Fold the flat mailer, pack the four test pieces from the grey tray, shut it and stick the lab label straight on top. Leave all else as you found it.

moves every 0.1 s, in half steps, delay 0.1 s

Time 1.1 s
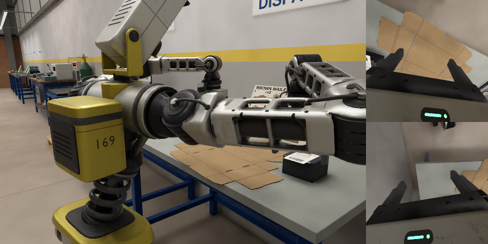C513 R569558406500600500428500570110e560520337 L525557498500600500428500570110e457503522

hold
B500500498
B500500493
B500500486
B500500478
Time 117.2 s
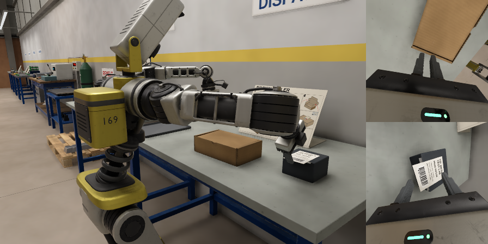C513 R595579471543574552558433546069e543523379 L533567569513598489435500424015e454514585

R505508505
hold
hold
R500498500500500500462
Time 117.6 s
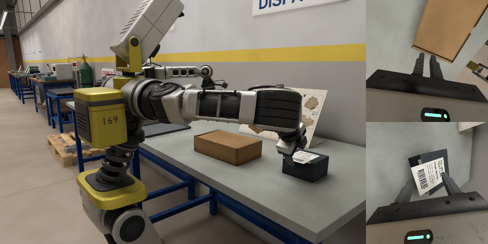C513 R597582474543574552558433546069e545523381 L533567569513598489435500424015e454514585

hold
R500500500
hold
hold
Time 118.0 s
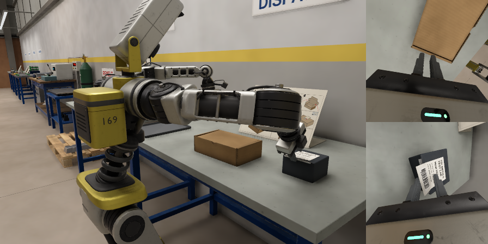C513 R597581473543574552558433546031e545523381 L533567568513598489435500424015e454514585

hold
R500500500500500500468
R500500500
hold
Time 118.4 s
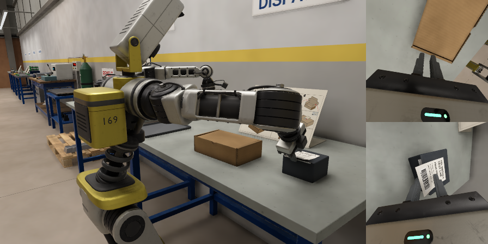C513 R597582474543574552558433546027e545523381 L533567569513598489435500424015e454514585

hold
hold
hold
R500490500
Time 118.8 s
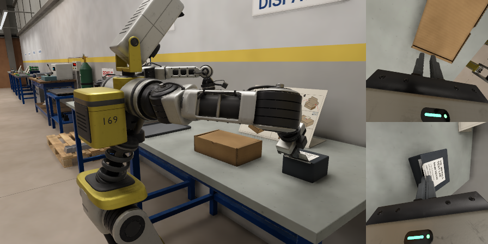C513 R597582474543574552558433546000e545523381 L533567569513598489435500424015e454514585

R500474500
R503458504
R507442507
R514430510
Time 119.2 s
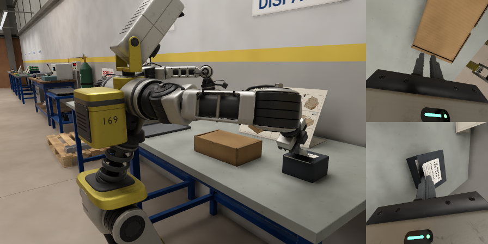C513 R597577474543574552558433546000e545522380 L533567569513598489435500424015e454514585

R514428510
R510446508
R505474505
hold
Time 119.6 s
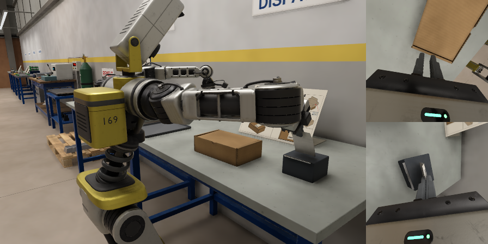C513 R600563476543574553558433546000e546520382 L533567569513598489435500424015e454514585

hold
hold
R470500536
R440498573
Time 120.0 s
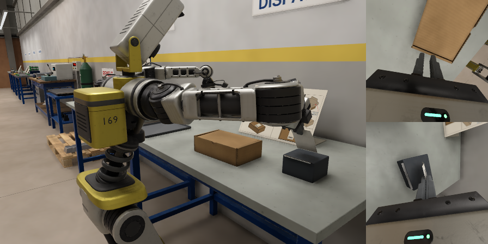C513 R600562476543574552558433546000e546519382 L533567569513598489435500424015e454514585

R426498590
R428498590
R430498587
R428496588e533466586
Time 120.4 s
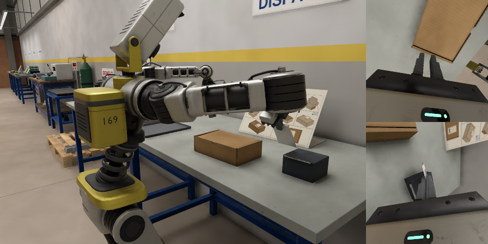C513 R586561494543574552558433546000e553514393 L533567569513598489435500424015e454514585

R428498588e529466594
R428498588500498500500e523470597
R428498588e516476605
R430496587e507480610
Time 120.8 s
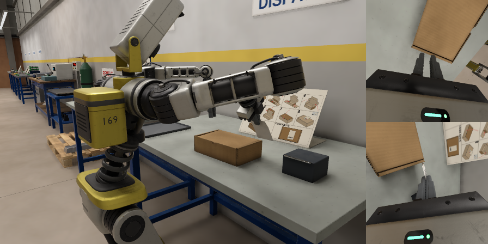C513 R570561513543574552558433547000e559507414 L533567569513598489435500424015e454514585

R430496587e499482612
R430498585e491486609 L500498500
R434504576e485494600
R442512561e484500582
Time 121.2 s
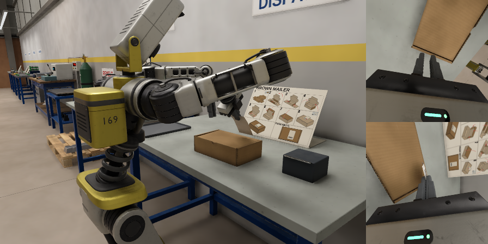C513 R554560532543574552558433547000e559503439 L533567569513598489435500424015e454514585

R456524528502498500500
R469540495 L502502498
R474548480 L513508483
R476546480 L529514469
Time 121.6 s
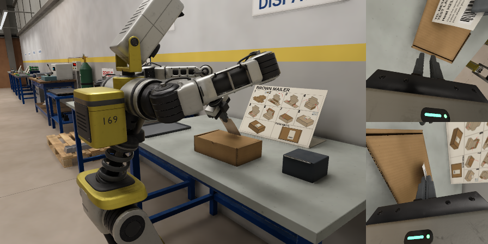C513 R545564539542574553558433547000e557505451 L533567569513598489435500424015e454514585

R483546485 L543522456
R488542490 L552526446
R493534493 L556528439
R495524497 L556528439
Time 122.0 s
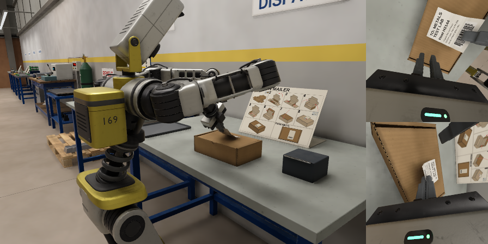C513 R540575535542573553557433547000e558511452 L542571559513599489435500424015e464516580

R498516498 L553528444
R500508500 L548530449
L533538466
L513544483
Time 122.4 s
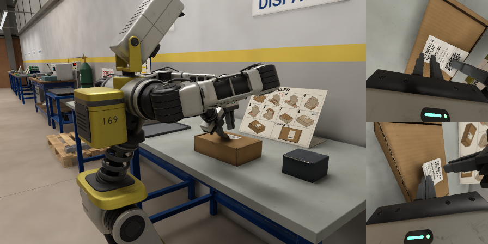C513 R539579535542573553557433547000e558514453 L553577547513599488435499424015e476520570

L504534497
L502522500
hold
R500502500
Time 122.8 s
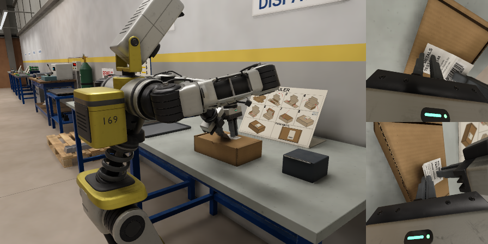C513 R539579535542573553557433547000e558514453 L555584545513598489435500424015e478523568

R500502500
hold
R500500500500500500513
hold
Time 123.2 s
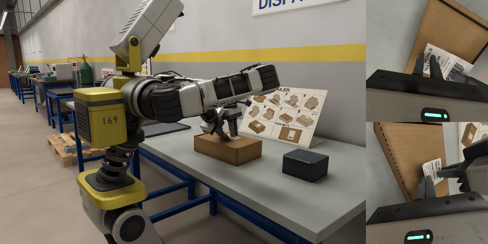C513 R539579535542573553557433547000e558514453 L555584545513598489435500424015e478523568

hold
hold
R500496498
R489480486e497478494
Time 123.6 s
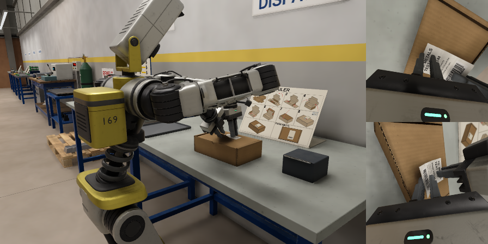C513 R539579535542573553557433547013e558514453 L555584545513598489435500424015e478523568

R482464469498500500511
R498462452493500505500
R522472437488500514515
R541482424485500519500
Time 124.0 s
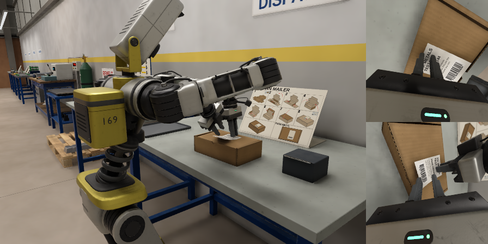C513 R537573528541575551558435548024e559508448 L555584545513598489435500424015e478523568

R552486416481500522515
R554488413482500523500 L498496498
R554486413482502523516e489498392 L495488495500502500506
R554486413480502524500e485502403 L481482485
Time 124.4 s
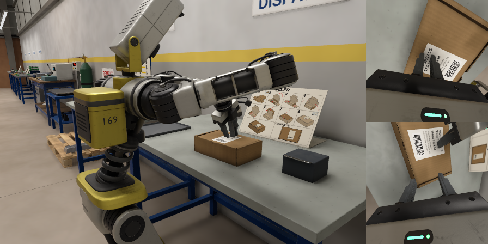C513 R548570511528586542567451556054e560507423 L555584545513599489435500424015e478523568

R549486420481500522500e484510422 L467480473500500500511
R532492452488498514500e488504457 L453486464
R511498484e496500489 L448496458e475480521
L465510472
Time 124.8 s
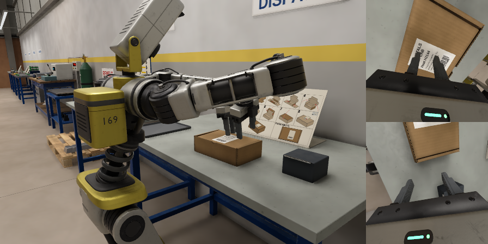C513 R557567496516594532573468560070e557508407 L550581541513599489435500424032e474520572

L484524489
L497526496
L500518500
hold
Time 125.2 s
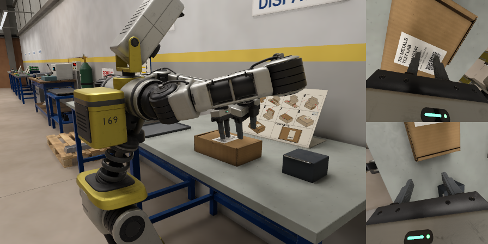C513 R557567495514594531573469561070e557508407 L544584536513598489435500424032e472520574

L498500500
L496482503
L491460508500500500509
L469452522
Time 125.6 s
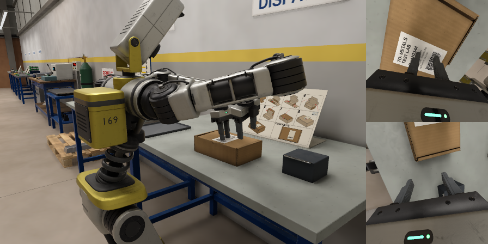C513 R558567495514594530573469561070e557508407 L543583536513599489435500424032e472519574

L446456540498500500509
R500500500 L432460553
L427460557500500500510
L423460556
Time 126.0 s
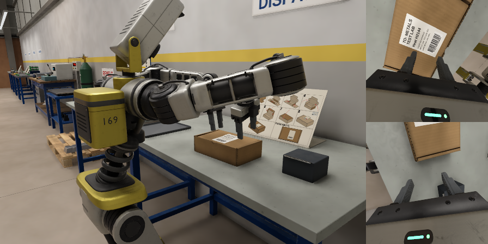C513 R557567495514594530573469561070e557508407 L533574543514598488435500424050e461515581

L423458556500500502510
L425460558
L430464553e418486520
L455476534
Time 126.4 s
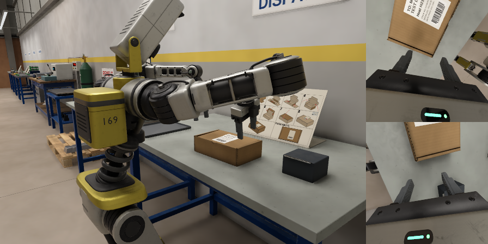C513 R558567495514594531573469561070e557508407 L516565556513598489435500424070e442512589

hold
hold
L502502500500500500500
hold
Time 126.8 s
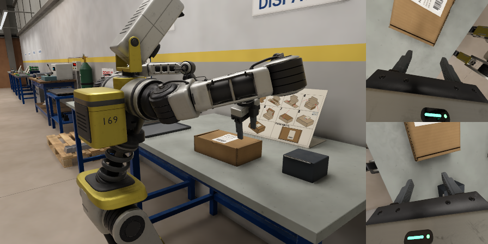C513 R558567495514594531573469560070e557508407 L511562560513598489435500424070e436511590

hold
hold
hold
hold
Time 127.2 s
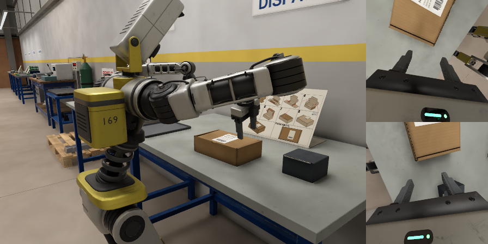C513 R558567495515594530573469561070e557508407 L511562560513598489435500424070e435511590

hold
hold
hold
hold
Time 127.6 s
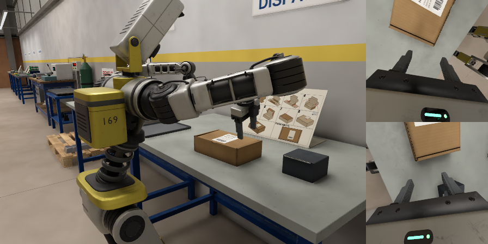C513 R558567495515594530573469561070e557508407 L511562560513598489435500424070e435511590

done
